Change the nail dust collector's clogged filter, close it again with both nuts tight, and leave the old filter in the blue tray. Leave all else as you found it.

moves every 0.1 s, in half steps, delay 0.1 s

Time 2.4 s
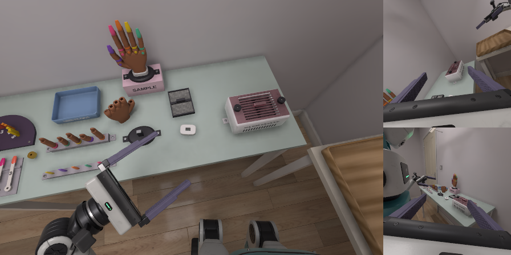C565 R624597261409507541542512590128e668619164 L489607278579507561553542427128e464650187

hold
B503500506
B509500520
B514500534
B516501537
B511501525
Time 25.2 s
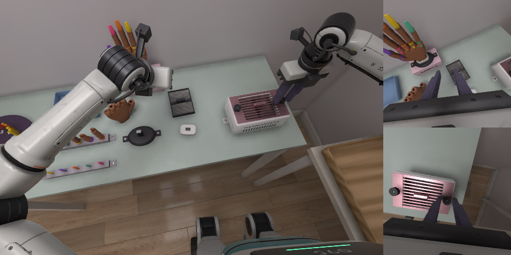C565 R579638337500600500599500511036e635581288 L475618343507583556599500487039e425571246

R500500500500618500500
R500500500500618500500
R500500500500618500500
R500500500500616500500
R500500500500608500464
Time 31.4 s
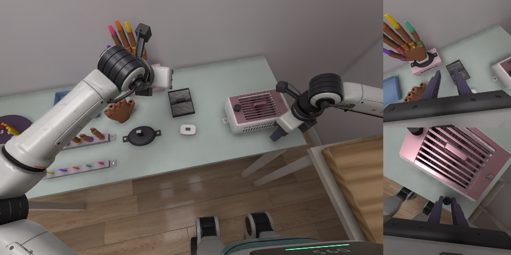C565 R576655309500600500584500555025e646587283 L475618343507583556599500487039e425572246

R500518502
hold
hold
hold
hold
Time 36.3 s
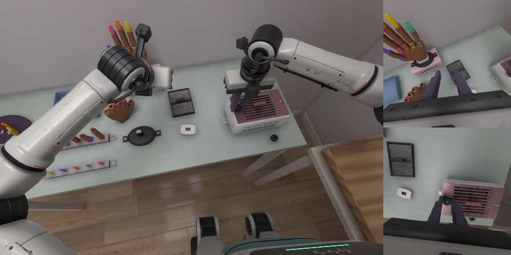C565 R540639330499600500597500524025e605576292 L475618343507583556599500487039e425571246

R502500498500382500500
R502500498500384498500
R502500498500384498500
R504500501500382498500
R504500501500382498500
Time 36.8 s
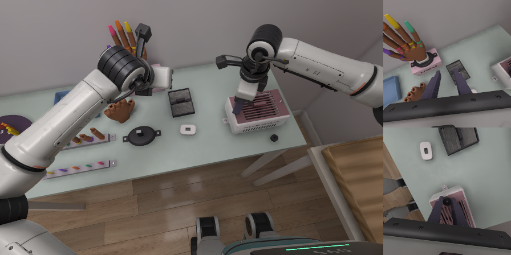C565 R539639330499600500521500598025e605576292 L475618343507583556599500487039e425571246

R504498501502382498500
R504498501502382500500
R504498501502384500500
R503498503502384498500
R503498503502382498500
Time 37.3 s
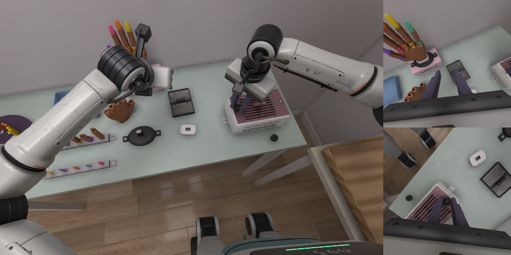C565 R540639329499600500422500562025e605577292 L475618343507583556599500487039e425571246

R503498503502382500500
R502498502502384500500
R502498502502392500511
R502498502502432500500
R502498502502476500500
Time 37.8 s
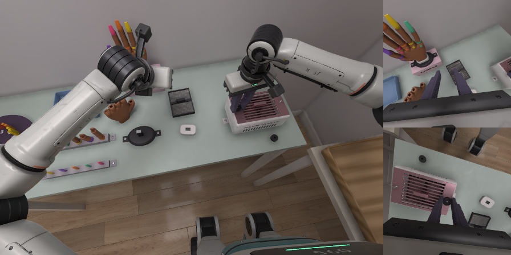C565 R540639329500600500407500463025e605577292 L475618343507583556599500487039e425571246

R500500502
R498500500500508500500
R498500500500550500500
R500500500500594500500
R500500500500614500500
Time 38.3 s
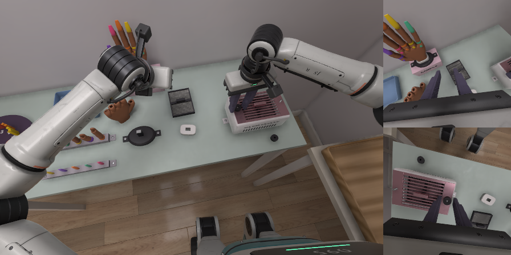C565 R540639330500600500401500484036e605577292 L475618343507583556599500487039e425571246

R500500500500618500500
R500500500500618502500
R500500500500618502500
R500500500498618500500
R500500500498616500500
